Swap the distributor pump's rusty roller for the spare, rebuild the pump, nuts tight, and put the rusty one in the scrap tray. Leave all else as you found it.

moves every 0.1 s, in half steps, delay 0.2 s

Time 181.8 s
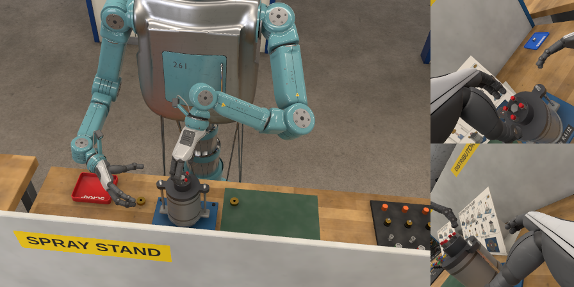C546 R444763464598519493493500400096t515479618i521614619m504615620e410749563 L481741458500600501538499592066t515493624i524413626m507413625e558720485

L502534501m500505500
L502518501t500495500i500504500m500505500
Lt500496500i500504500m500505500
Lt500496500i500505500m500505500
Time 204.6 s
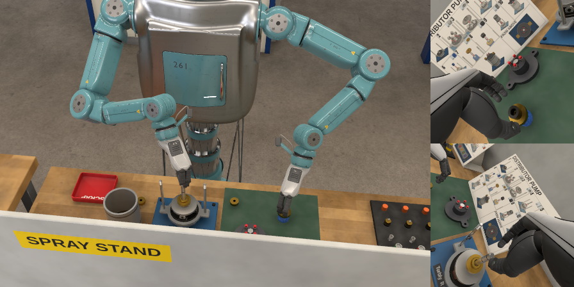C546 R479750457500600500540500408013t515527624i515567625m506543574e407727510 L557779458500600500536500593052t515487624i524420625m506420625e617698522

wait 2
R500508500
R502520501
R500532503
R499536502t500502500i500498500
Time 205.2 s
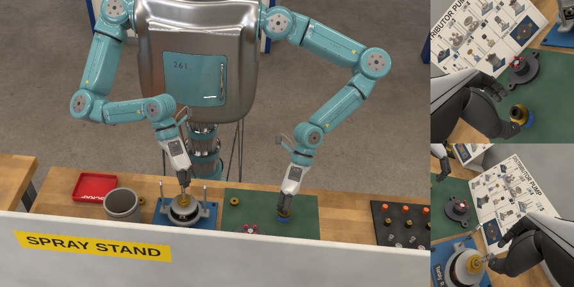C546 R479751457500600500540500408013t515527624i515567625m506543574e407727510 L557777458500600500536499593052t515487624i524420625m506420625e617697522

R500530500t500504500i500496500
R500522500t500504500
R500512500t500504500i500496500
Rt500503500i500496500
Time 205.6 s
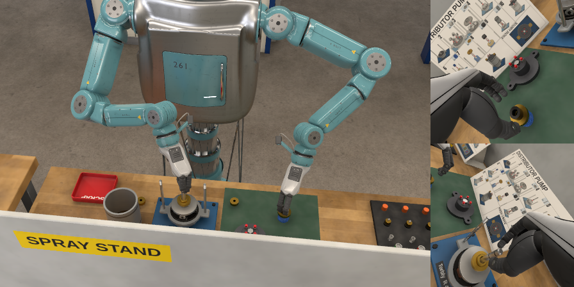C546 R479758458500600500540500408011t515528624i515565625m506543574e407730513 L557777458500600500536499593052t515487624i524420625m506420625e617697522

Rt499503500i500496500
Rt499503500i500496500
Rt500504500i501496500
Rt500504500i500495500
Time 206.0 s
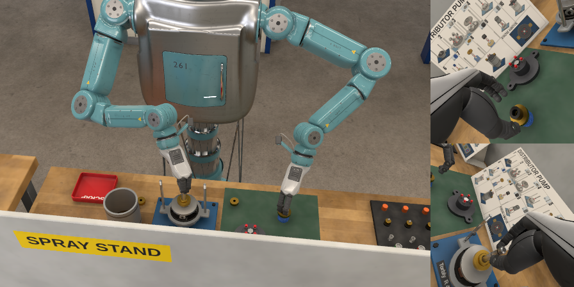C546 R479759458500600500540500408004t515533624i516560625m506543574e407730513 L557777458500600500536499593052t515487624i524420625m506420625e617697522

Rt500501500i500498500
Rt501505499i501494498m500500499
R500500500t501509497i502490496m500500497
R500490500t501511496i502489496
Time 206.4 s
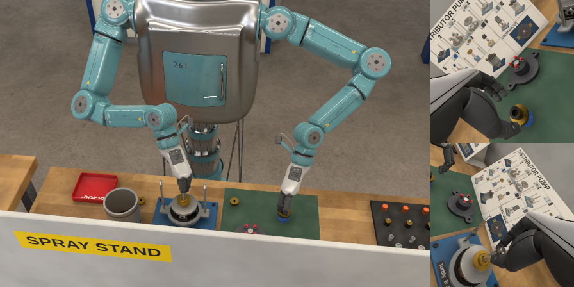C546 R479759458500600500540500408001t515535625i516558626m506543574e407730513 L557777458500600500536499593052t515487624i524420625m506420625e617697522

R500480503t501513496i502489496m500500497
R498472519500498500500m500500497
R492474539502494501500m500500497
R481498566502490501500m500500497
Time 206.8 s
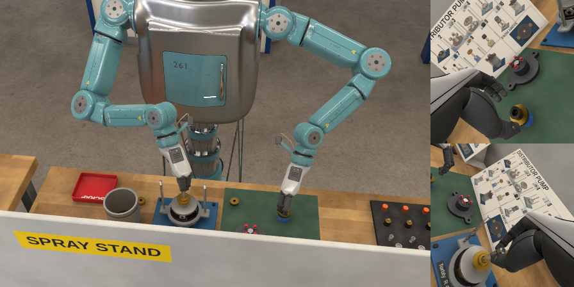C546 R479757458500600500540500408000t515535624i516557625m506544571e407730513 L557777458500600500536499593052t515487624i524420625m506420625e617697522

R467524583500488500500 L500498500
R444534580500486500500m500500497 L500488500
R422530563500486500500e404484569 L496474502t500496500i500503500m501503500
R404526541503486500500t502512496m500500497 L474464510t500495500i500502500m500501500
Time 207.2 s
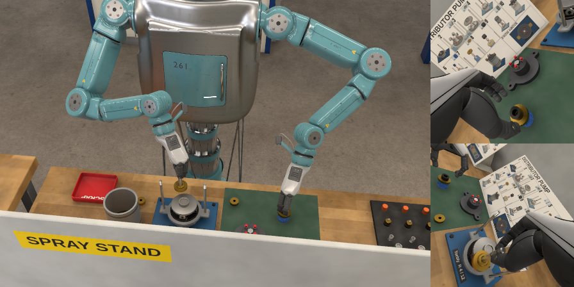C546 R476756468500600500545500411000t515535624i517557625m506544568e399731519 L557777458500600500536499593052t515487624i524420625m506420625e617697522

R393522525503486500500 L449462519t500489499i499505500m500504499
R391518515500486500500m500501498 L426472528t500498500i500501500m500501500
R392520514500488500500 L410484536t500492499i500505499m500505499e472544470
R402536511502488501500 L403492538t500504501i501500500m500500501e460558463
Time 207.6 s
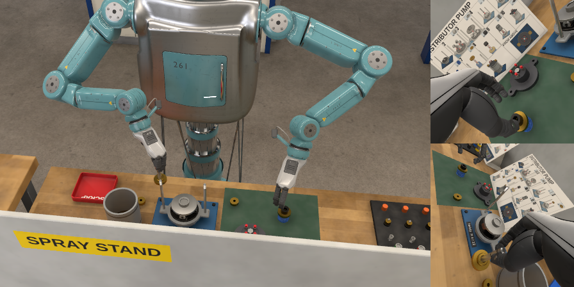C546 R455763481500600500555500416000t515535624i517557625m506544565e378725535 L552771460500600500536500593044t515482624i524423625m506422625e617696521

R416554510502490501500 L402494537i500499500e451568461
R448560507 L400494538500500500500e441572461
R476556504500498500500 L400492538t500502500e430572462
R493542502 L403492538e419570464
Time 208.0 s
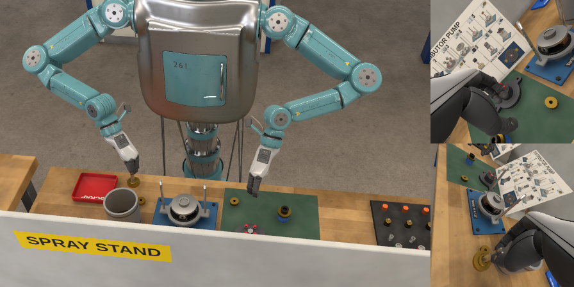C546 R436769483499600500562501421000t515536624i517557625m506545564e364712548 L534768467500600500536500593039t515479624i524425625m506425625e610708514

R499528502t502509497i501491497m500500499 L403492538e411568465
R500512500t500503499i500497499 L400492533e402562466
Rt500499500i500501500m500500501 L399490522e395550468
Rt500499500i500501500m500500501 L404486495e398532465
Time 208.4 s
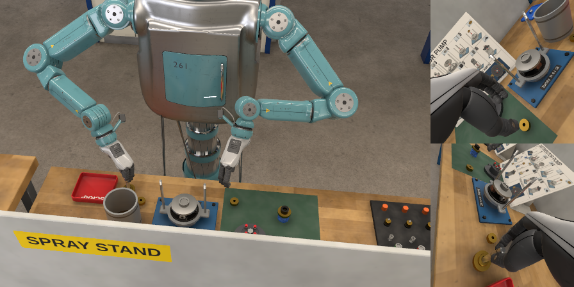C546 R431780484499600500563501422000t515535624i517557625m506545563e364713550 L511766476500600500536500593044t515483625i524424625m506424626e593723506

Rt500498500i500502500 L412484466e407514459
R500490500t500498500i500502500 L429482436499500502500e426494459
R501478498t500495500i499506500m500499501 L444482420e444482461
R501462498t500493500i499508500m500499505 L457494420
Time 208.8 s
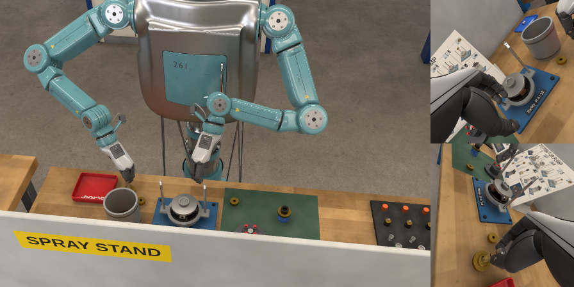C546 R431780484499600500563501422004t515533624i516559626m506545564e364713550 L490764476501600500536500593044t515483625i524424625m506424626e571731498

R500452500m500500504 L468508431
R499456502t500497500m500500504 L482518458
R500470500 L495524483
R502486501m500500502 L500518497
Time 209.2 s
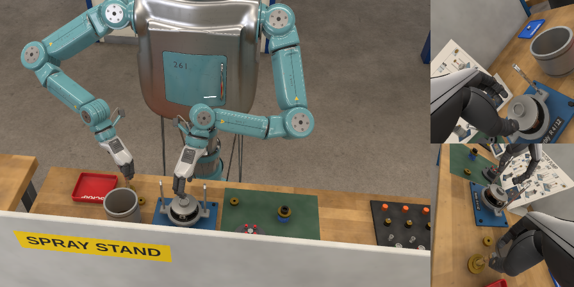C546 R431773484499600500563501422013t515527624i516566626m506544568e363710549 L480762459500600500536500593044t515483625i524424625m506424626e560727492

Rm500500502 L501508498
Rm500500502
Rm500500502
Rm500500502 L502500501
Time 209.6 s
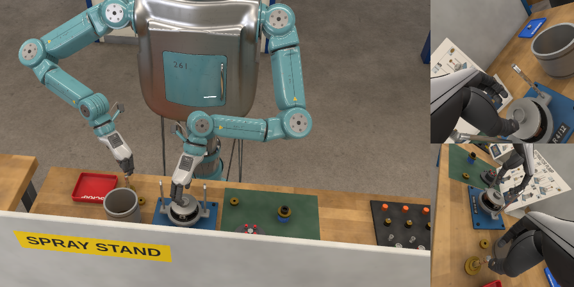C546 R432769484499600500563501422015t515526624i516568626m506544570e362709549 L479766457500600500536500593044t515483625i524424625m506424626e560728492

Rm500500502
Rm500500502 L502506501
Rm500500502 L502514501
L500526503
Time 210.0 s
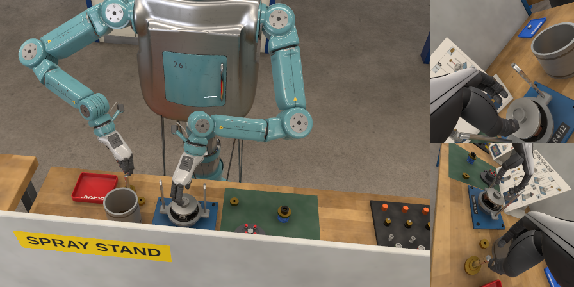C546 R432769484499600500563501422015t515526624i515568626m506544572e362709549 L479766457500600500536500593044t515483625i524424625m506424626e560728492

L500538503
L502540501t500494500i500504500m500506500
L500530500
L500518500i500504501m500506500
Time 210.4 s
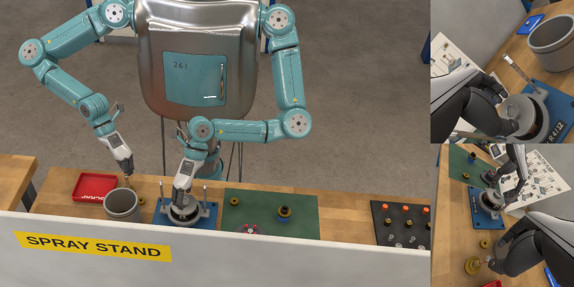C546 R432769484499600500563501422015t515526624i515568626m506544574e362709549 L479772458500600500536500593044t515483625i524424625m506424626e560730494

Lt500495500i500504501m500506500
L500502500t500495500i500505500m500506500
Lt500495500i500507500m500506500
Lt500498499i500507499m500501499
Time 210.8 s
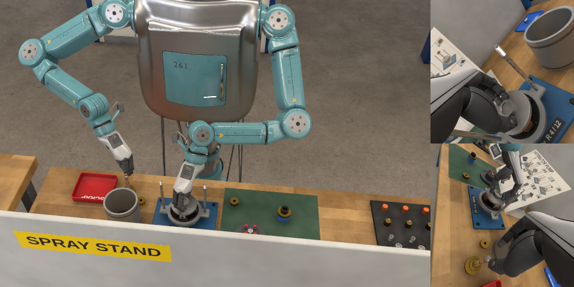C546 R432769484499600500563501422015t515526624i515568626m506544574e362709549 L479775458500600500536500593031t515476625i524429626m506432626e560731496

Lt500498499i500502499m500502499
Lt501488497i499505498m500506497
Lt502479494i499509497m500511496
hold
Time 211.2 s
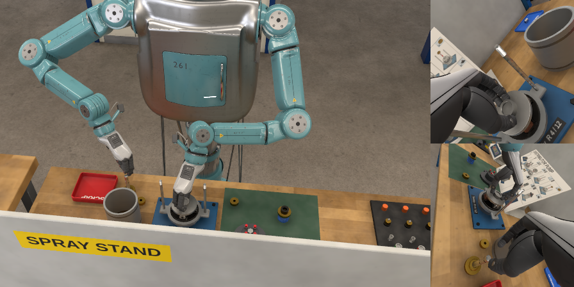C546 R432769484499600500563501422015t515526624i515568626m506544574e362709549 L479776458500600500536500593027t515475624i524433626m506433626e560731496

hold
Li498510498
hold
L499496502t502481494i498510497
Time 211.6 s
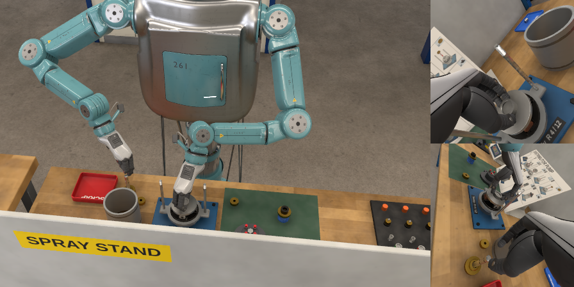C546 R432769484499600500563501422015t515526624i515568626m506544574e362709549 L479776458500600500536500593024t515472624i524433625m506435625e560731496

L499486502t502480494
L500472503t502478493i498512496m499511496e500488487
L504460511t503476492i498513496m499512495
L512460527t503475492i498514496
L528476555
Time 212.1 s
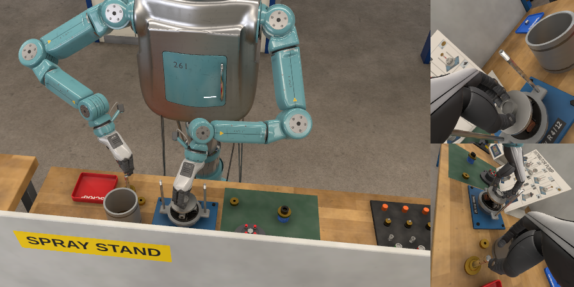C546 R431769484499600500563501422015t515526624i516568626m506544574e362709549 L479772458500600500536500593023t515472624i524433625m506435625e561730495

R500496500 L549498577501500498500
R500486500 L575510570
R506474499t501497500i500503500 L593510543e597488536
R527464496 L605510512e608466532
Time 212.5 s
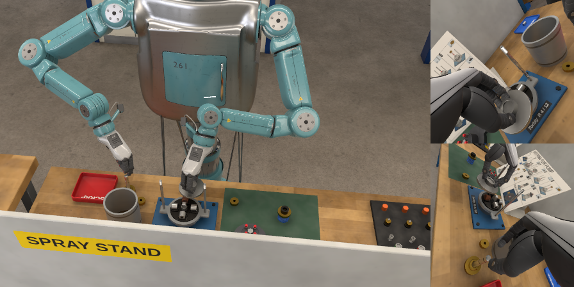C546 R431768484499600500563501422015t515526624i515568626m506544574e362708549 L487769471500600500536500593022t515471624i525432625m505436625e567731498

R555464492t500498500 L610506490e609452533
R580478489 L612504482e605442535
R594494488 L610506480e597434539
R601498486 L607516481e586432543
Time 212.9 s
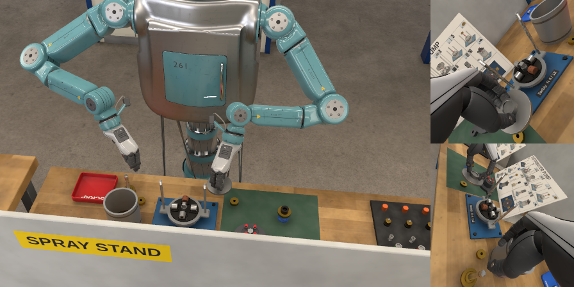C546 R439762483499600500563501422019t515523624i516570626m506544574e364710545 L510771473500600500536500593022t515471624i525432625m505436625e589726506

R601498486 L600530480e568440544
R599498479498500499500 L584556485e544464538
R595498468 L560572489e520490526
R581498449 L532570495e502510514
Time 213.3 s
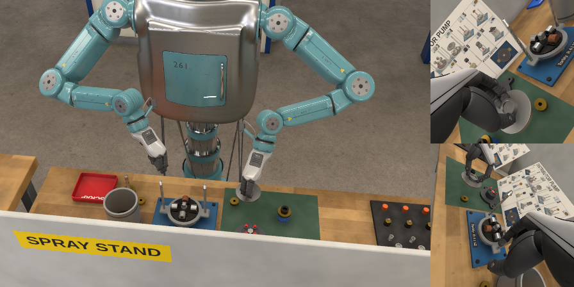C546 R461761480499600501563501422019t515523624i516570626m506544574e379724532 L532776469500600500536500593022t515471624i525432625m505436625e607712515

R562498432 L512556497
R540498424 L503538500
R522498428 L500524500t502484495i498510497m501507498
R510498446 L499510502t500496499i499502499m500502499
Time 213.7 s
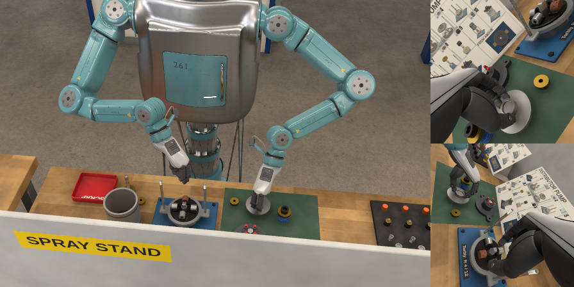C546 R476761470500600500563501422019t515523624i516570626m506544574e396729518 L538789467500600500536500593022t515471624i525432625m505436625e609713518

R505498468 Lt500501500i500499500m500499500
Lt500501500i500499500m499499500
R500500497 L500496500t500501500i500498500m500498500
R498500499 L500488500t500502500i500498500m500498500
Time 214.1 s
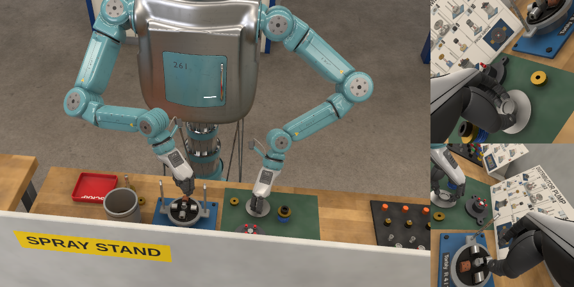C546 R479760458500600500563500422019t515523624i516570626m506544574e402727512 L538792468500600500536500593026t515473624i525431625m505434625e608714519

L500476500t500507500i500494500m500493500
L500460500t500510500i500493500m501491500
L500446500t500507500i499496500
L500440500
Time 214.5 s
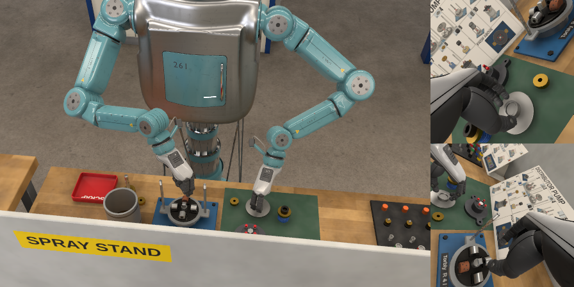C546 R479760457500600500563500422019t515523624i516570626m506544574e402727512 L538789468500600500536500593034t515477624i525426626m505430625e609713519

L500446500
L500460500
L500476500
hold
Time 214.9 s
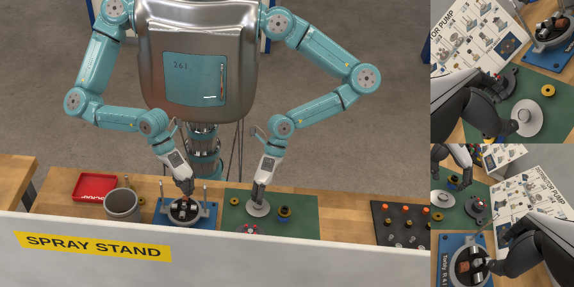C546 R479760458500600500563500422019t515523624i516570626m506544574e402727512 L538777468500600500536500593044t515482624i524424626m506424625e612708518

hold
L500500500
hold
R500496500
R500486500
R502474501500498500500
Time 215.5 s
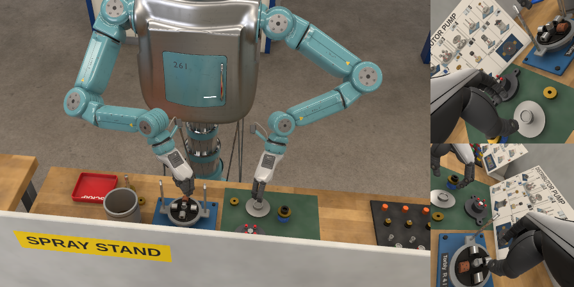C546 R479760458500600500563500422019t515523624i516570626m506544574e402727512 L538775468500600500536500593044t515482624i524424626m506424625e612706518

R501466506499492502500e491480485
R501472508498478503500
R502504517492454507500
R504536524488436508500
